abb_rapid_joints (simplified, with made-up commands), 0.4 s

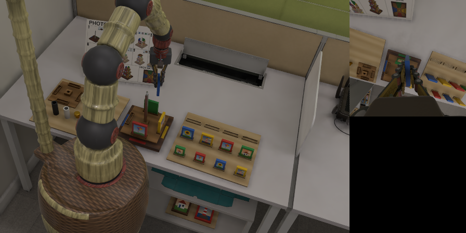R joints -15 14 44 81 0 40 -22, 588 145 229, 1 -1 -100, 60 -80 1, 11. Torso joints 314. Base. Camera -556 -586 1454, 60 33 -73, 56 -82 9
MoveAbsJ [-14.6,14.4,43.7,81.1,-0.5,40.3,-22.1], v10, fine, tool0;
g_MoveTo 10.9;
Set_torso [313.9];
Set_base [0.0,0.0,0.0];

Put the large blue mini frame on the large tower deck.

MoveAbsJ [-23.5,7.4,48.7,91.0,-0.2,32.8,2.4], v300, fine, tool0;
g_MoveTo 0.1;
